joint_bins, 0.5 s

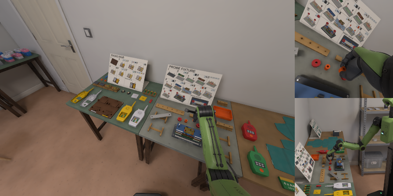R joints 21 17 91 -80 27, 586 -314 75, -1 0 -100, 87 -48 -1, 11, tips 15 34 124, 23 60 125, 6 60 125, -10 42 56. Torso joints 719. Base. Camera 133 2 699, 73 2 -69, 2 -100 0

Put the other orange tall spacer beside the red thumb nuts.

127 123 95 164 119 1 128 126 129 128 130 129 128 129 129 128 129 128 128 128 128 128
